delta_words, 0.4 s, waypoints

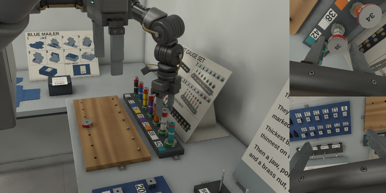R -69 154 512, 0 100 0, -40 0 92, 110. L 84 437 852, 0 100 0, 67 0 74, 50. Base. Camera 540, 1 41 91, 100 -3 0

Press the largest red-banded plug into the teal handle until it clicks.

R left 1 L left 1 up 6 tipaway 0 B501500500
